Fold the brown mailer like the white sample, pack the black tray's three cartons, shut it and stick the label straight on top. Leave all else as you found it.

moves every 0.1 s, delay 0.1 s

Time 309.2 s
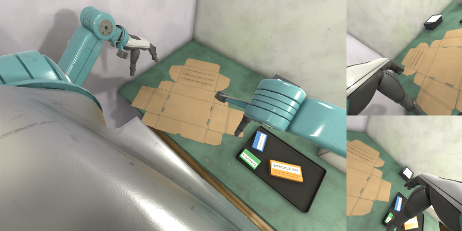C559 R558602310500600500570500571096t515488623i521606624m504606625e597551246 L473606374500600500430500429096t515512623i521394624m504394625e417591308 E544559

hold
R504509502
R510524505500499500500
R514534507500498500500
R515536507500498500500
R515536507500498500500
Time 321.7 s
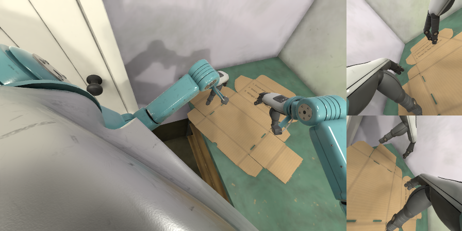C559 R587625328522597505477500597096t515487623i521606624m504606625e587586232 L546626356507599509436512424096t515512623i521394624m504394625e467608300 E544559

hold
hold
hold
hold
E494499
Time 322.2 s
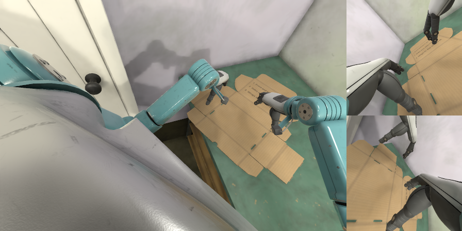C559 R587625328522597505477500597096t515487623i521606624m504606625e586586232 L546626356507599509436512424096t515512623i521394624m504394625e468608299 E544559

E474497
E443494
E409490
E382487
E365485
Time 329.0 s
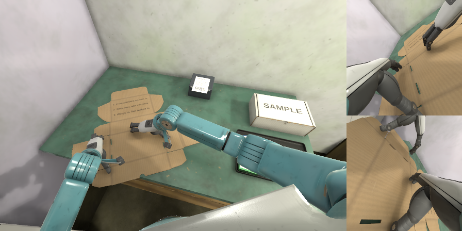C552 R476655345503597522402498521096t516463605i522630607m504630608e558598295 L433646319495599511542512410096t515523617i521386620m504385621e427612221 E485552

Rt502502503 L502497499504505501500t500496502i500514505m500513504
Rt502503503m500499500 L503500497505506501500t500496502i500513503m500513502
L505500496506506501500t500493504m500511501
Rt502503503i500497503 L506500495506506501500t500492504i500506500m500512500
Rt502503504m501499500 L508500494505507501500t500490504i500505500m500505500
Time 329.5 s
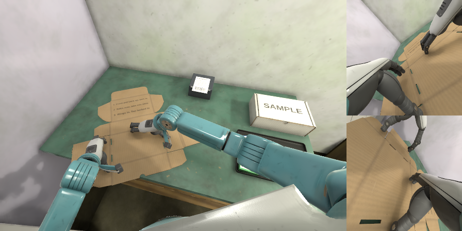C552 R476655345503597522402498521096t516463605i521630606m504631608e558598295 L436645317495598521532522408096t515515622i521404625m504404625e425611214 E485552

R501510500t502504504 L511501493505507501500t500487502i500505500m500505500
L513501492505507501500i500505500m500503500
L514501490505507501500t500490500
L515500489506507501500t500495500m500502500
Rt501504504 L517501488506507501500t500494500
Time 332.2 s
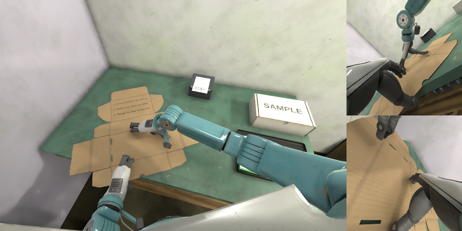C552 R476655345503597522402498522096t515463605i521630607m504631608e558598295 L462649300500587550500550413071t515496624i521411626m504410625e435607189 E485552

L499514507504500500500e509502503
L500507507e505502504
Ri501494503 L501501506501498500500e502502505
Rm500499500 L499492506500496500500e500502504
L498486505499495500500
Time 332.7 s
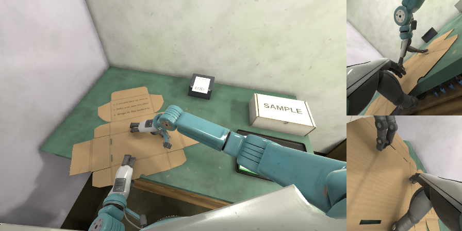C552 R476655345503597522402498522096t515463605i521630607m504630608e558598295 L462651303498585553502553415071t515496624i521411626m504410625e437608191 E485552

Rt501506505 L497481506498494500500
L496479509498493500500t500499500e498503508
L494476514498491499500e496505516
Ri501494505 L492474520498490499500t500495501e495507525
Rm501499501 L489476525497490499500t500493501e494508533
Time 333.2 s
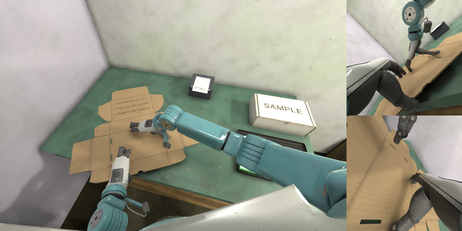C552 R476655346504597522403499522096t515463605i520630606m503631608e558598295 L459640308492587549515550415076t514501624i521411626m504410625e436610197 E485552

L486481528495491499500t501491501e491508540
Ri503494504 L481488530491494498500t501489501e483505545
Ri504494504 L477495530488497498500t501489501e480502546
L475502530485499497500t500489501
L477508530484500496500t499489500
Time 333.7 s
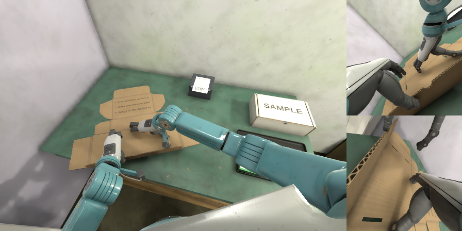C552 R475655346504597522403499523096t515463605i519629607m504630608e558598295 L450635321491594532525533409073t517499624i521411626m504410625e429612219 E485552

Ri505495504 L482513530484500495500t498489500
L487517527486500496500
Ri506495504 L491512518492500498500t497492500
L495506508t496493500
Rt501505504
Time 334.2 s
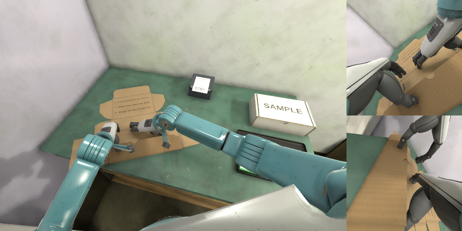C552 R475655346504597522403499523096t515464606i520630607m504630608e558598295 L445640331497599514526514404068t516494624i521411626m504410625e428611234 E485552

L498502499500500500500
Ri506494504 L496497484t497495500
L493493465e494504467
Rt501504504m500501500 L487497453499500500500t498499500e490502455
L482504451497500500500t499500500
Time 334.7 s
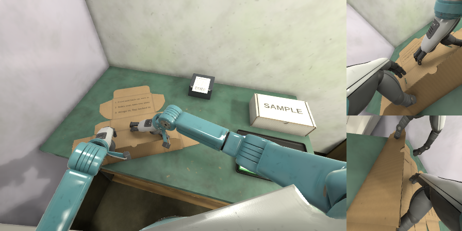C552 R475655346504597522403498523096t515463606i521630607m504630608e558598295 L443638318497599513526514404064t513490624i521411626m504410625e425612222 E485552

Ri506495504 L472511458495500499500t501503500
L466514469494500499500t502505500
L474510484t502505500
Ri506495503 L489504495
hold
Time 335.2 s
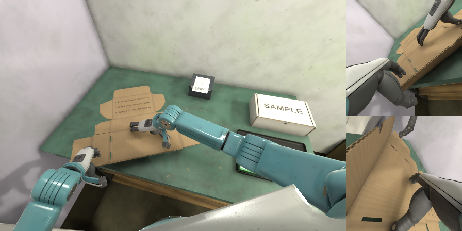C552 R475655346504597522403498523096t515463606i521630607m504631608e558598295 L431643304498600507526507404069t515495624i521411626m504410625e416608209 E485552

hold
L500501501
hold
L501501500
hold
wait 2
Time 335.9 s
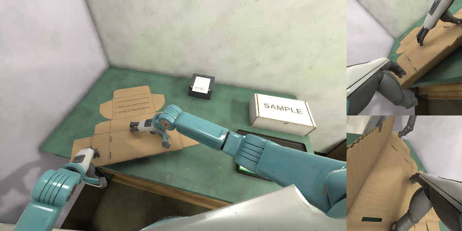C552 R475655346504598522403499523096t515463606i521630607m504631608e558598295 L431643304498600507526507404069t515495624i521411626m504410625e416608208 E485552

L491500514497502499500
Rt500505504 L483500528495503498500
L483498535495503498500
L491497534496503499500
L499495534
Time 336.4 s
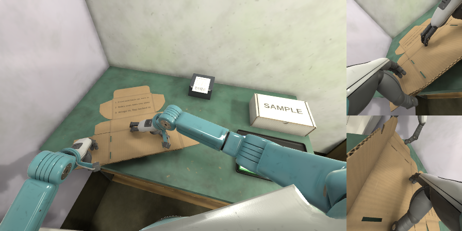C552 R475655346504597522403498523096t515463606i522630607m504631608e558598295 L426642316500600500522500402071t515496624i521411626m504410625e412607223 E485552

L505494534
L516493529
L526493521
L532495510t502498500
L534498501
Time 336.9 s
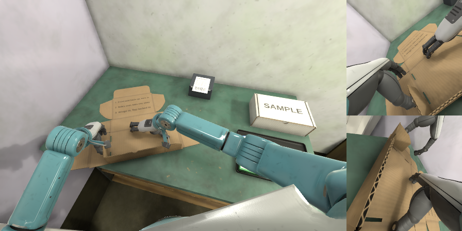C552 R475655346504598522403498523096t515463606i522630607m504631608e558598295 L435639328500600500521500402071t513496624i521411626m504410625e419608237 E485552

L534503491t503499500e515505497
L531508485
Ri504495504 L521509485
L511506490t502500501
L505504495t502501501
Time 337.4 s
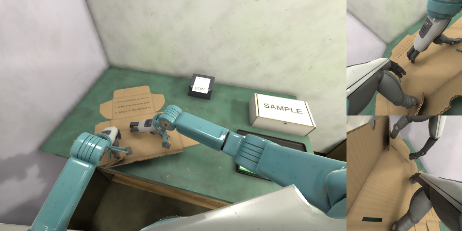C552 R475655346504598522403498523096t515463606i522630607m504631608e558598295 L448641322500600500522500402069t516495624i521411626m504410625e425610233 E485552

hold
hold
hold
Rt501505504 Lt500502499
L498499503
L495494514498500499500
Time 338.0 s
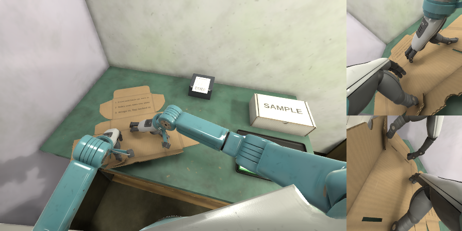C552 R475655346504598522403498523096t515463606i522630607m504631608e558598295 L449642322500600500522500402069t516495625i521411626m504410625e425610233 E485552

L489489527497500499500
Ri504494503 L481490538496500499500t499501500e490486540
L473495542495500499500t499500500e487482541
L464500536495500499500t499499500e486482533
Ri503495504 L459503526496500499500
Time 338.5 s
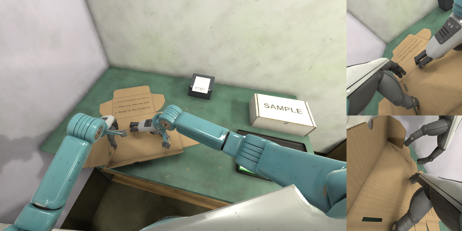C552 R475655346504598522403499523096t515463606i522630606m504631608e558598295 L439638338502600493521493403071t516497624i521411626m504410625e421603251 E485552

L454507515497500499500
Rm500499500 L451511506497500499500
L450514496497500499500
L453513490498500500500
L471509491
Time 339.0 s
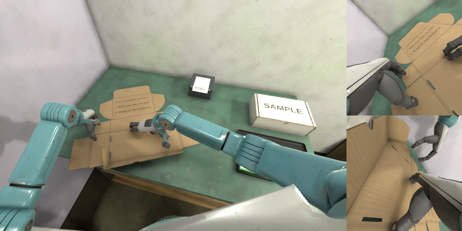C552 R475655346504597522403498523096t515463606i521630607m504630608e558598295 L415642341504599486521486403070t515496624i521411626m504410625e411598252 E485552

L489504497
hold
hold
L500511501
Rt502505504 L500520502
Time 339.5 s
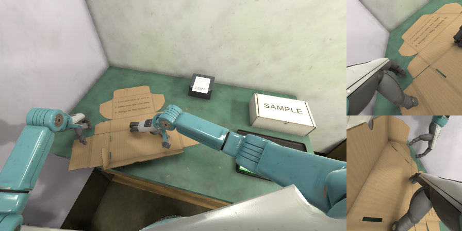C552 R475655346504597522403498523096t515463606i521630607m504630608e558598295 L410644340503599486521486403070t515496624i521411626m504410625e410598251 E485552

L501519502
L504511502
L507507501
L510506501i501497499
L509504501
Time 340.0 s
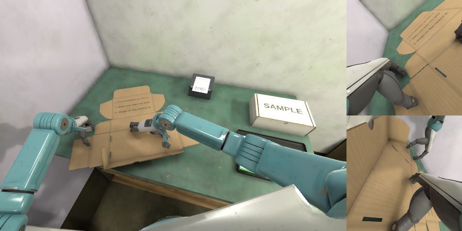C552 R475655346504597522403499523096t515464606i521630607m504630608e558598295 L411649341503599488522488403069t515496624i520413626m504411625e412599251 E485552

L507501500498500498500
L506492500499501496500i502497500
L506484501500501493500
Rt501504504 L508478503502500489500
L512478503503499485500i504500501
